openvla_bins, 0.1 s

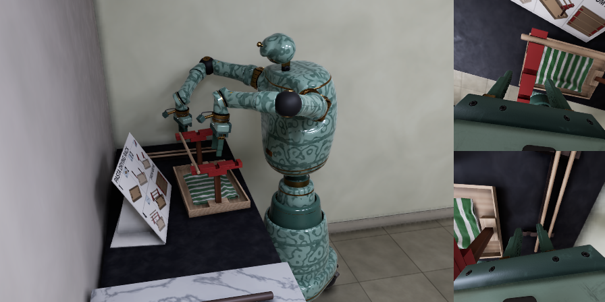R -219 -77 2252, -1 85 53, -52 -46 72, 30. L -41 -6 1774, -12 92 37, -26 -38 89, 68. Base. Camera 1002, -3 -91 -41

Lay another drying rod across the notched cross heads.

127 137 143 133 144 134 69 128 128 128 128 128 128 159 128 128 128
